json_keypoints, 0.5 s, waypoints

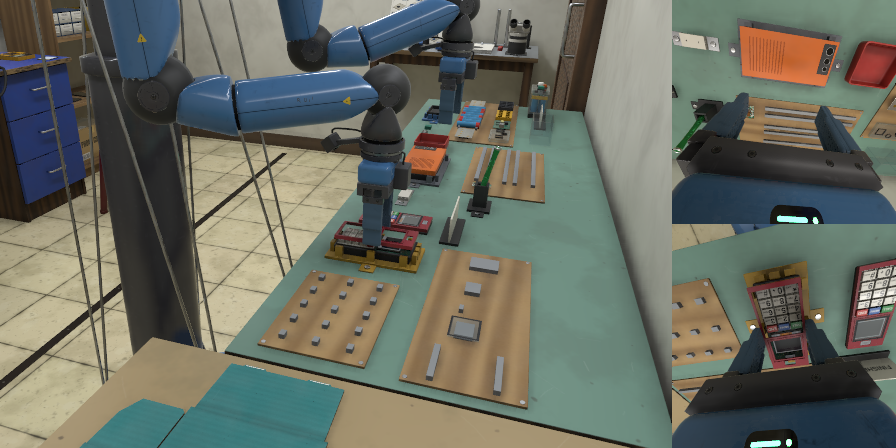R 381 -64 44, 0 0 -100, -6 100 0, 57. L 407 383 137, 0 0 -100, 0 100 0, 94. Base. Camera 608 -871 440, -31 85 -42, 93 35 2
{"right": {"points": [381.0, -64.0, 164.1, 382.9, -103.0, 44.2, 378.7, -25.8, 43.9]}, "left": {"points": [407.4, 382.9, 256.6, 407.4, 439.9, 136.6, 407.3, 325.9, 136.6]}, "base": [0.0, 0.0, 0.000]}

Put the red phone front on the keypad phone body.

{"right": {"points": [380.4, -62.7, 161.0, 381.9, -96.5, 41.1, 378.4, -29.2, 41.0]}, "left": {"points": [407.3, 382.8, 256.7, 407.2, 439.8, 136.7, 407.2, 325.8, 136.7]}, "base": [-0.1, 0.0, 0.000]}
